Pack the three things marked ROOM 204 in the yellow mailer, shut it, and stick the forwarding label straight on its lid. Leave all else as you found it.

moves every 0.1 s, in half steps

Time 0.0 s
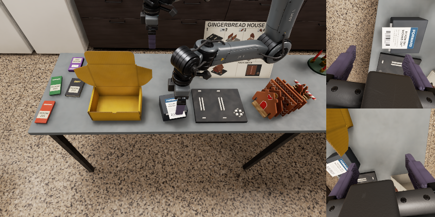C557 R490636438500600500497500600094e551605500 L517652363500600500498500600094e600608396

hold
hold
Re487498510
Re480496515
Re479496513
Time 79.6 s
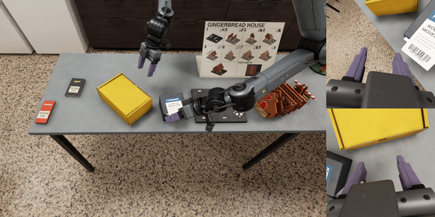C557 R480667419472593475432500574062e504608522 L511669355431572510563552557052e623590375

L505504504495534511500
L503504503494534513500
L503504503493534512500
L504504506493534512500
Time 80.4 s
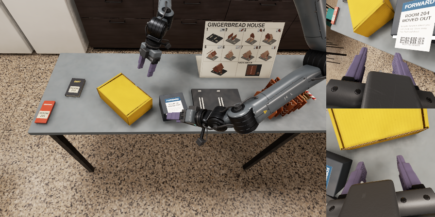C557 R480667419472593475432500574062e504608522 L513670357432563538572567518052e618587355

L507506505493534510500
L507506503493534510500
L507506503494536513500
L507504505494536513500
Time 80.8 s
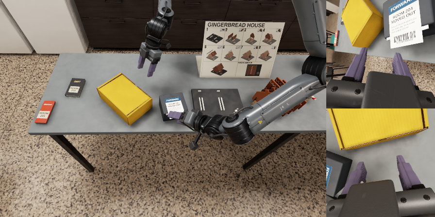C557 R481667419472593475432500574062e504608522 L515672358439558554566575493052e611586345

L507504505493534510500
L509506504493534510500
L509506504494534513500e460500472
L507506503494534513500e457502475
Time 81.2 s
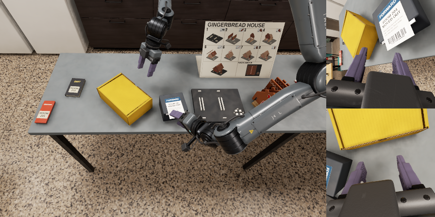C557 R480667419472593475432500574062e504608522 L517673359450556566554580473052e603585338

R500500500 L509506504493534510500
L508506501493534510500
L510506502493534510500
L510506502494534513500
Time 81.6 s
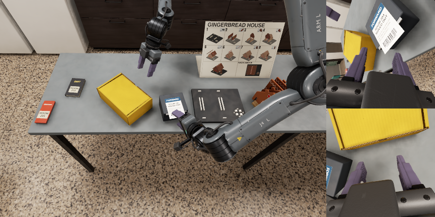C557 R480667419472593475432500574062e504608522 L519674359463556574538582457052e593585332

L510506502494534513500
L508506501493534510500
L508506501494532508500
L506504501496526509500e465494485
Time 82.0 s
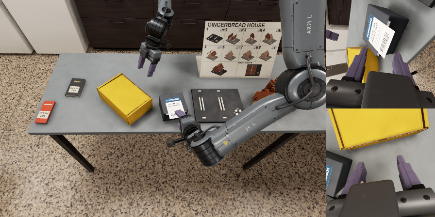C557 R480667419472593475432500574062e504608522 L521675360478557579519582446052e584584328

L504504500498518506500
L503502499
L501500503499502502500
L502500501
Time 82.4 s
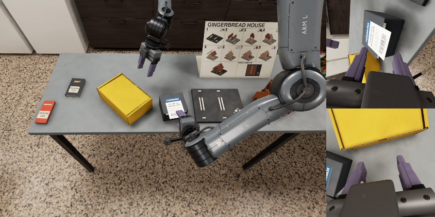C557 R480667419472593475432500574062e504608522 L521676360483557580512582444052e581584327

hold
L499500502
L500508515500498500500
L500518526500496500500
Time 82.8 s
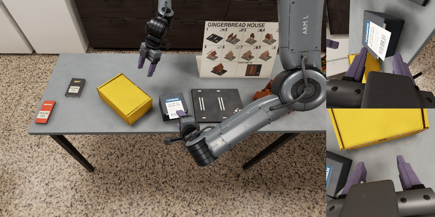C557 R480667419472593475432500574062e504608522 L521676361482557580512582444052e581584327

L496522533500496500500
L495522533
L496520529
L495516522
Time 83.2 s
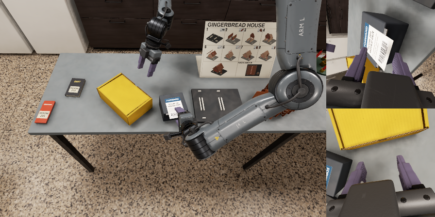C557 R480667419472593475432500574062e504608522 L520681368481557580513582444052e581587330

L497508512
hold
hold
L500500500500498500460
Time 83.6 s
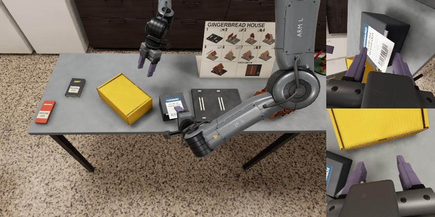C557 R480667419472593475432500574062e504608522 L520682369481557580513582444052e581588331

L500500500500498500460
L500500500500500500460
L498500499500500500460
L500500500500500500466
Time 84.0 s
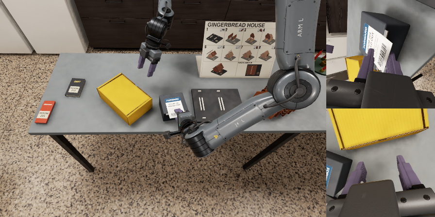C557 R480667419472593475432500574062e504608522 L520682369480558579514582444020e582588331

hold
hold
hold
hold
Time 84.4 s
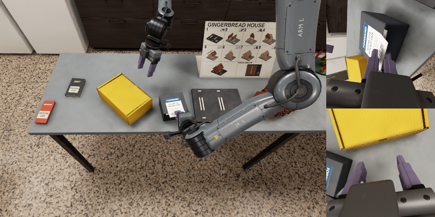C557 R480667419472593475432500574062e504608522 L520682369480558579513582444012e582588331

hold
hold
hold
hold
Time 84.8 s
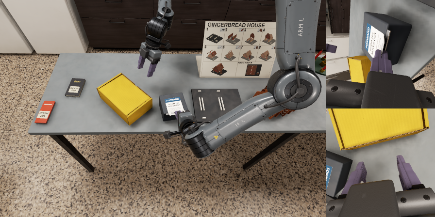C557 R480667419472593475432500574062e504608522 L520681369480556581512583446000e581588331

hold
L498488510
L497462518
L493438525
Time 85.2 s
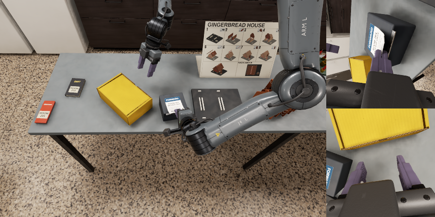C557 R481667419473593475432500574062e504609522 L520677371481557580513582445000e585586330

L492430523
R496500498 L490428522
R487500499501500498500 L481430524501496498500
R461502499502500494500 L447440523500486500500
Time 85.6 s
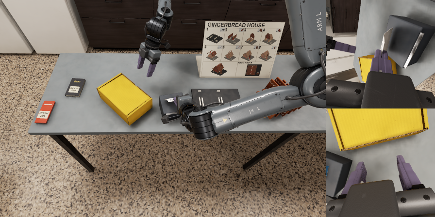C557 R479667419473593475432500574062e505609521 L517662376480558579515582444000e592580327

R437504499504498491500 L413452519502478501500
R426506500506498487500 L395466520502474501500
R423506501506500487460 L391476520500474500500
R423506501506500487460 L392492527500474500500
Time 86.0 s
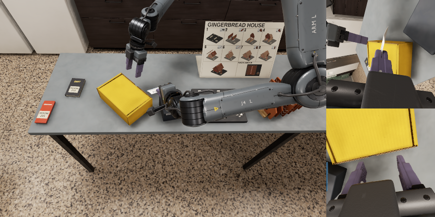C557 R464668418482596478432503573062e518612510 L496653380466558574524582448000e588586330

R421506501506500487460 L392506534500472500500
R423504501506500487500 L397512542500472500500
R426504500506498487460 L401516547500472500500
R426504499505498489465 L405516548499474502500e458546562
